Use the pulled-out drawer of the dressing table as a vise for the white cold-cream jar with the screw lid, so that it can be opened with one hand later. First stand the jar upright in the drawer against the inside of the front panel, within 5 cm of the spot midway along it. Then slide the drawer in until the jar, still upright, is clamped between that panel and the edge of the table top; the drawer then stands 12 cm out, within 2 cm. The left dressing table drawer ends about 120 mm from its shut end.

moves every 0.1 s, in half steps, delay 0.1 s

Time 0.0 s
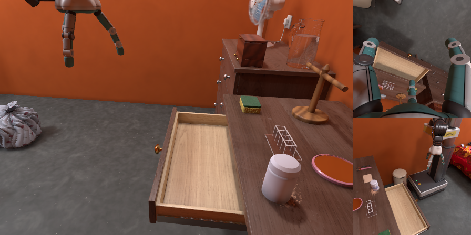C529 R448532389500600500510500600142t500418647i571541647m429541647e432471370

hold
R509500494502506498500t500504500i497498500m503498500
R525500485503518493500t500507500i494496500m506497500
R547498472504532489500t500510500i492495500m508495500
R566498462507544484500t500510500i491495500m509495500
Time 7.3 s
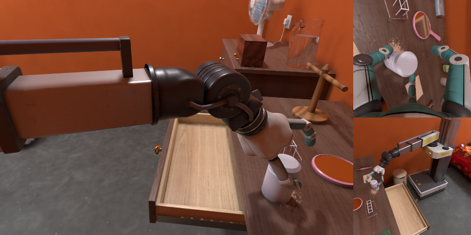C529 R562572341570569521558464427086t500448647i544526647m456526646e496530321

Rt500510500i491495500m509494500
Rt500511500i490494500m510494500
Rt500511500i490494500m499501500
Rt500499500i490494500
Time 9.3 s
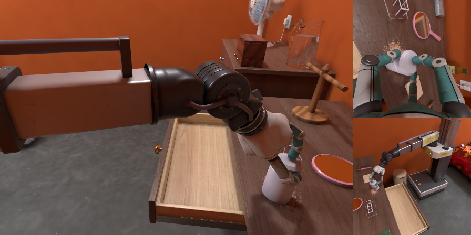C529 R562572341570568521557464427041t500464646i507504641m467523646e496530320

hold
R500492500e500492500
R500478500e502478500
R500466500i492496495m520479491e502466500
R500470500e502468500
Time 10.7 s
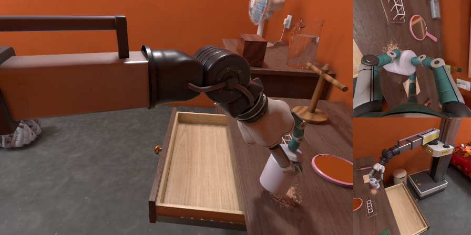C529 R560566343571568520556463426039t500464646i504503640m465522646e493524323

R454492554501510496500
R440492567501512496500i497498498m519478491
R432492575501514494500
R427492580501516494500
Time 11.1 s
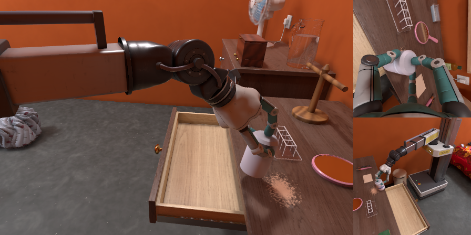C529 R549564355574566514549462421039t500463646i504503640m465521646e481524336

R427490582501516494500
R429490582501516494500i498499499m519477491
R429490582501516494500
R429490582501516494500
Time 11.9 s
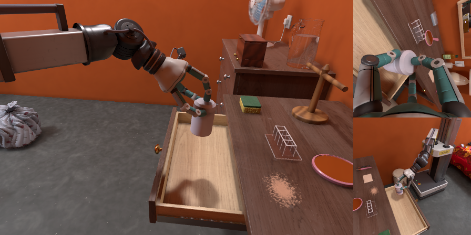C529 R519560389581559497526459413039t500463646i504503640m465521646e452524374

R447492560501512496500
R462494542499508496500i500499500
R474496532500506498500
R487498515i501500500
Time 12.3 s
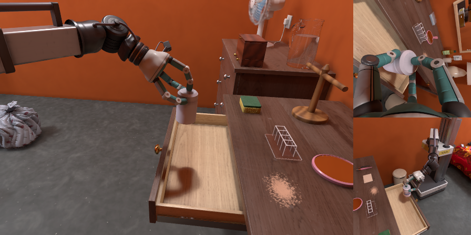C529 R511558399582556491519458411039t500463646i504503641m465521646e444524385

R495500505
hold
hold
hold
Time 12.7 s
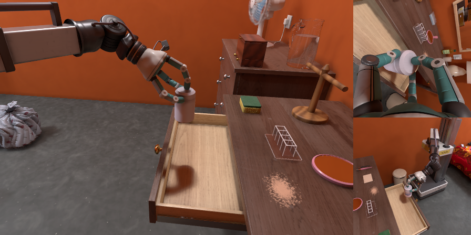C529 R510558399582556491519459411040t500464646i505503640m465521646e444524386

hold
R500502500
R500512500t499519494i501500501e500514500
R500526498e498528498
R500540500e500540498
R500550500e502544500
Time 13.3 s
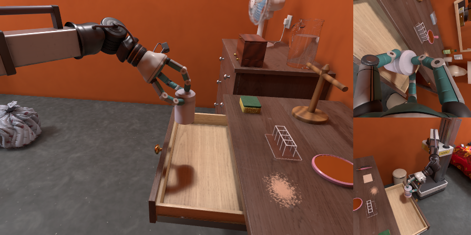C529 R510562399582556491519459411040t500464646i506503641m465521646e444528386

R500558500e504546499
R500556498e502546500
R500554498e502546500
R500550500e500546500
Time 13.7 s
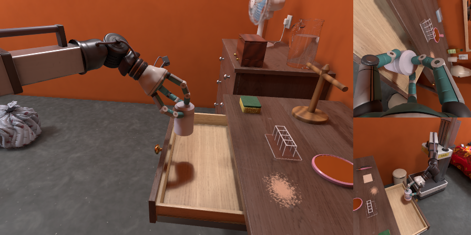C529 R510573399581558491520459411040t500464646i506503641m465521646e444538386

R500552500e500546500
R498552500e500546500
R500552500e500546500
R500552500e500546500
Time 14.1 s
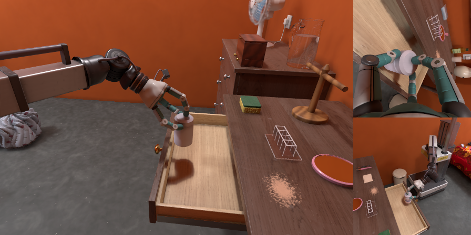C529 R510583399581558491520459411040t500464646i506503641m465521646e444548386

R500550500e500546500
R500550500e500546500
R500544500e498546500
R500534500e496542499
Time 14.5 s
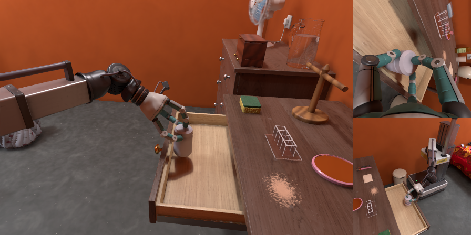C529 R510593399581557491519459411040t500464646i506503641m465521646e444558386

R498518498e496524499
Re498508500
hold
hold
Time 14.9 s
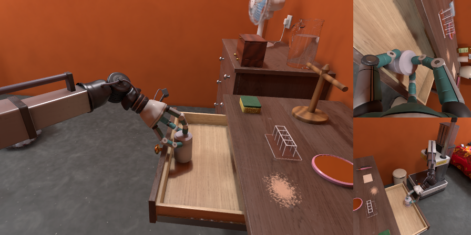C529 R510596399582556491519458411040t500464646i506503641m465521646e444561386

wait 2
R496500501
R494500501
R494500501
R496500499
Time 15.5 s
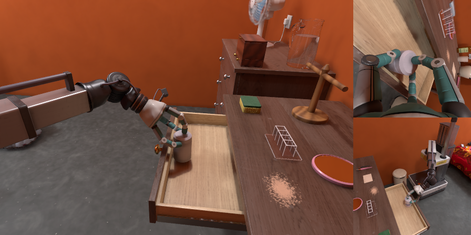C529 R509596399582556491519459411040t500464646i506503641m465521646e443561386

R494500499
hold
R496498501
R496498501t499519494i501501500m520478490
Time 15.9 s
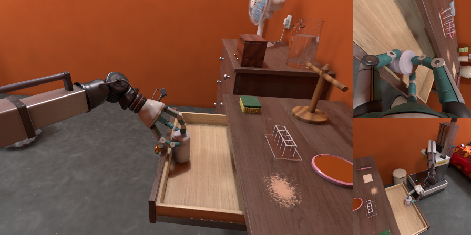C529 R509596399582556491519459411040t500464646i506503641m465521646e442561386

R494500501
R494500501
Ri491495494m521480491
R496500499t499519494i496498498m520478491
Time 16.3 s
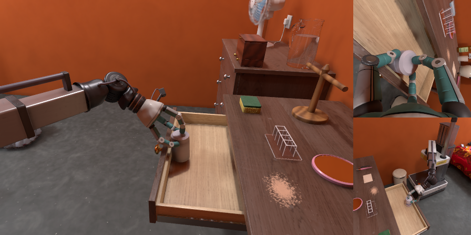C529 R508596400582556491519458411041t500464646i507504641m465521646e441561386

R494500499
R500498500t499520494i498499499m521478490
Rt499520494m523477489
Rt499519494m521478490
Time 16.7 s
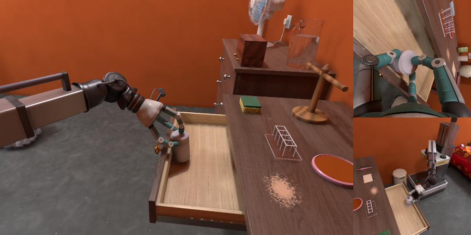C529 R508596399582556491519458411040t500463646i506503641m465521646e441561386

hold
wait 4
R498502500
R498504500
R500506500
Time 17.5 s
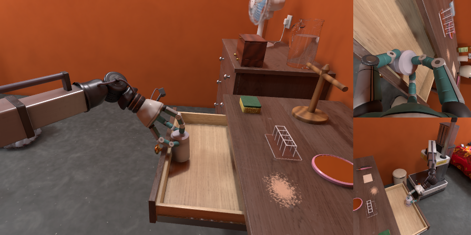C529 R508596400582556491519458411040t500463646i506503641m465521646e441561386

R500508500e500510500
R498510500e498512500
R498512500e498514498
R498510498e500510498
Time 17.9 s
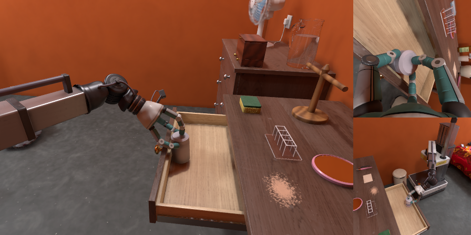C529 R508598400582556491519458411040t500463646i506504641m465521646e442563386

R500498500e500498500
Re500494500
hold
hold
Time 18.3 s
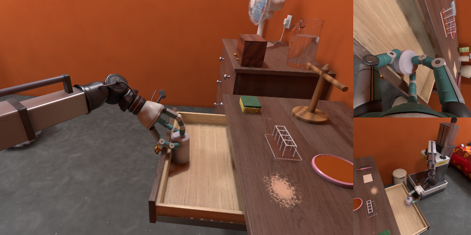C529 R508598400582556491519459411040t500464646i506504641m466522646e442563386

hold
Rt499514496i497499499m517487494
Rt500505499i499500500m505494499
Rt500499500i501500500m499500500
hold
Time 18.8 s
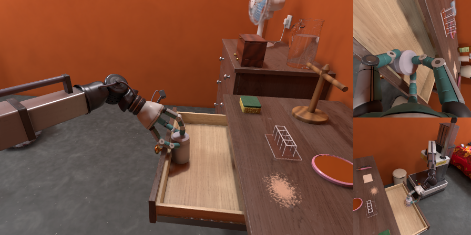C529 R508598400582556491519458411042t500462647i506504641m465523647e442563386

Rt500499500i502501500m499499500
Rm500499500
Rt500497500i507504502m498501500
Rt500494500i515509504m494502500
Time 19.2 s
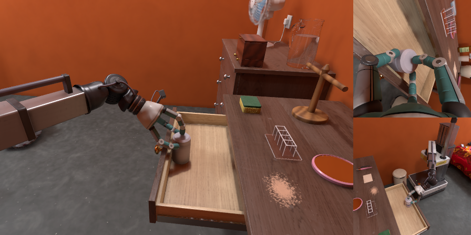C529 R508598400582556491519458411045t500461647i509505641m464522647e442563386

Rt500491500i522513504m491504500
Rt500489500i525514503m490505500
Rt500488500i524514502m490505500
Rt500492500i517510501
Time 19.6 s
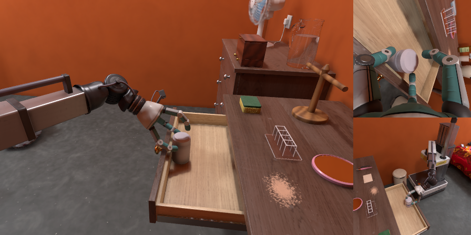C529 R508598400582556491519459411082t500449647i535520646m453527647e442563386

Rt500497500
Rt500501500m499500500
R498498500500500498500t500502500m501499500
R496494499499500496500t500502500m502499500
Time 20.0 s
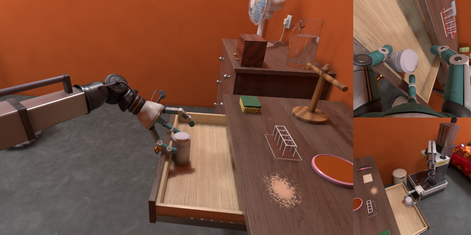C529 R508597400582556491519458411093t500446647i545526647m450529647e441563386

R490488500500500492500m503499500
R476482503500500490500m503499500
R462482504498500488500m503498500
R452486504498500492500
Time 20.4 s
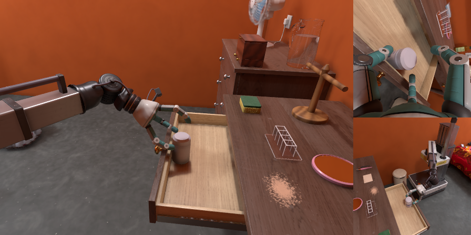C529 R503594400586551491516457411090t500447647i545526647m453527647e436563387

R448492504499500496500
R454496505
R464498503
R474500503
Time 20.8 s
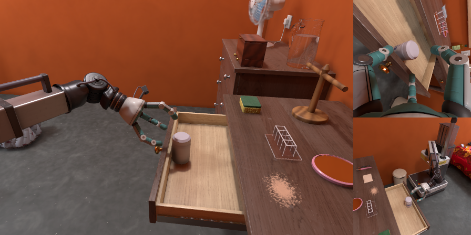C529 R494593401587549491515456411089t500447647i545526647m454526647e427563387

R482500502
R492500502
hold
hold
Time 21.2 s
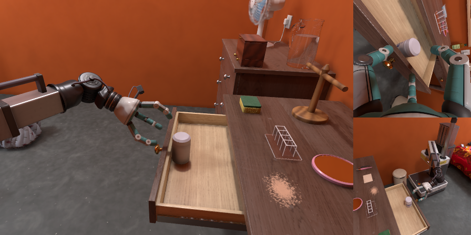C529 R492593401587549491515456411089t500447647i545526647m454526647e425563387

R502506500501500504500t500498500i502502500m499501500
R502514500502500508500t500495500i505503500m496503500
R506522499502500512500t500492500i508505500m493504500
R508526498503500514500t500490500i510505500m491505500
R514528499501500516500t500489500i510506500m490506500
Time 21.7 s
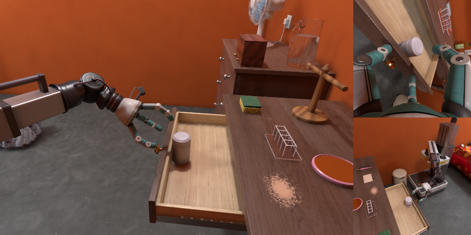C529 R492596401583554491518458411101t500441647i551529647m449529647e428563387

R518526498501500514500t500488500i510506500m490506500
R520518498500498510500t500489500i510506500m490506500
R520508498501498506500t500490500i510506500m490506500
R520502496t500491500i509505500m491505500
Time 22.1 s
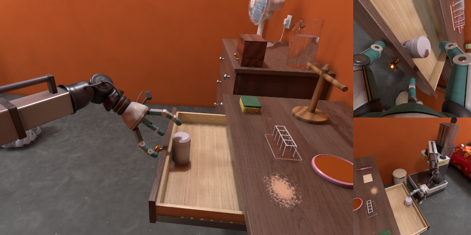C529 R496601401578561492522460411131t500426647i564537647m437537647e433563386

R520500496
R518500498t500496500
R520500500
R526500499
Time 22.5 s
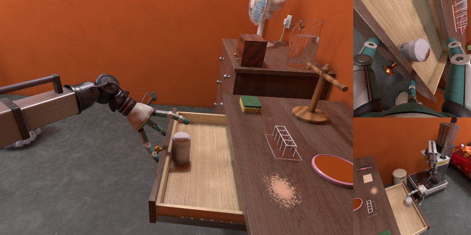C529 R499601401578563493523461411142t500417646i571541647m428541646e436563386

R536500497
R548498494t500503501m504500501
R556496493t500504501
R560496494t500505502m506500502
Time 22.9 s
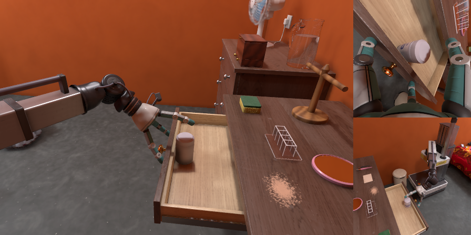C529 R505602400577563493524462411142t500415645i571541647m426541645e443563386

R560496494
R560496494499502496500t500506503m507500503
R560496492t500507503
R560496494m507500503
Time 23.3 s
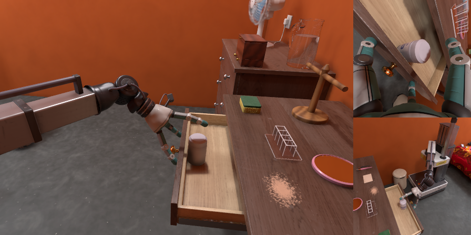C529 R515602399577564493523462411142t500415646i571541647m427541646e452563385

R558496494t500508502m507500502
R550494494m507500502
R544494493m508499502
R534494495t500508503
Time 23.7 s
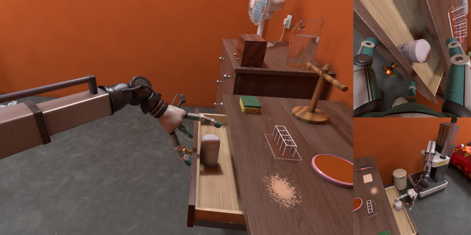C529 R524602398577563493523462411142t500416645i571541647m427542646e460563385

R526496497m508499503
R520496496
R516496497t500509504m509498504
R513494495
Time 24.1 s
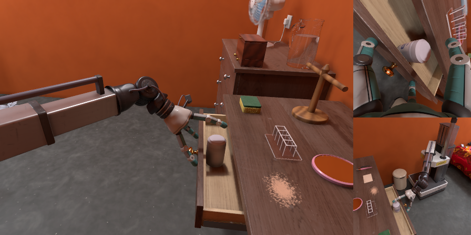C529 R527602398577563493523462411142t500417646i571541647m427542646e463563385

hold
R509496496t500509503m509498503
Rm510498503
hold
R516496497t500509503
R520496496497500496500
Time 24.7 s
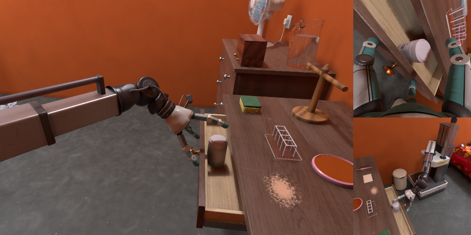C529 R528602398577563493523462411142t500418647i571541647m429541646e463563385

R522496496
R518496496m509498503
Rt500508502
R512494498
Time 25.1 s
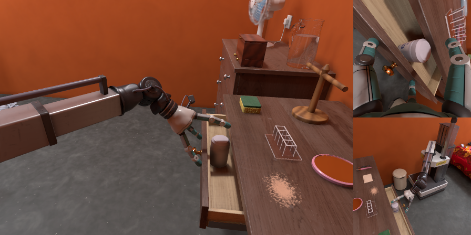C529 R530602398577563493523461411142t500418647i571541647m429541647e465563385

hold
Rm510498503
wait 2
R510496498
R512496498
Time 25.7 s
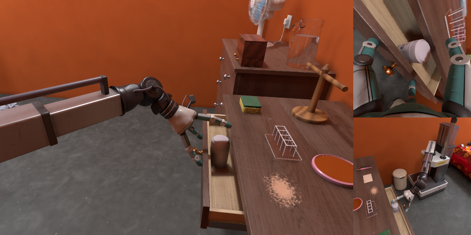C529 R530602398577563493523461411142t500418646i571541647m429541646e465563385

hold
hold
R494492499t500507503
R476490501500502492500
R450486504500502492500
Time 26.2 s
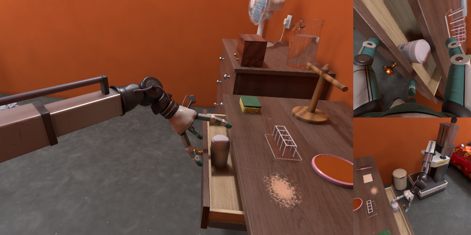C529 R529601398578563492523461411142t500422648i571541647m433540648e463563385

R430486506498500492500t500498499m501500500
R420486508498500492500t500494498m493501498
R420488510498500492500t500494498m492502498
R431490510501500494500
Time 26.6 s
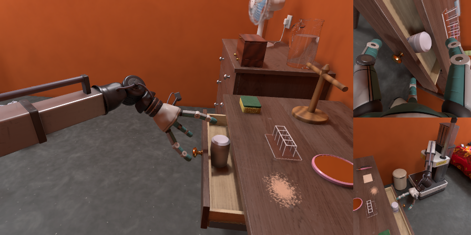C529 R516599399581558492520459411142t500421648i571541647m434540648e447563386

R446492505501500494500t500498499m497501499
R464496501499500496500
R478498500
R490498500
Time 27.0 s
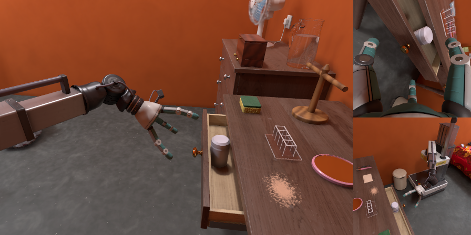C529 R505597400583555492519458411142t500418647i571541647m430541647e439563386

hold
hold
R500498500
hold
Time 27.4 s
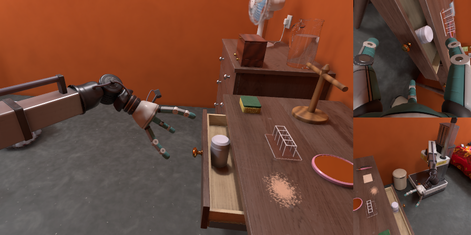C529 R504597400583555492519458411142t500418647i571541647m429541647e438563386

hold
hold
hold
R500500500
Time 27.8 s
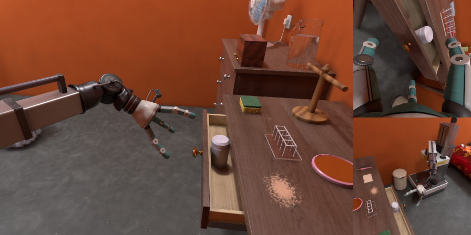C529 R504597400583555492519458411142t500418647i571541647m429541647e438563386

hold
hold
hold
hold
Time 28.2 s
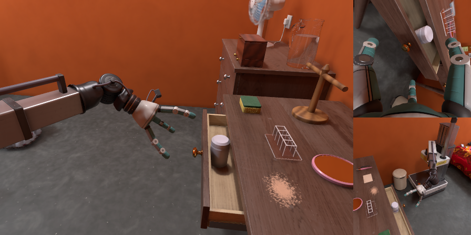C529 R504597400583556492519458411142t500418647i571541647m429541647e438563386

done
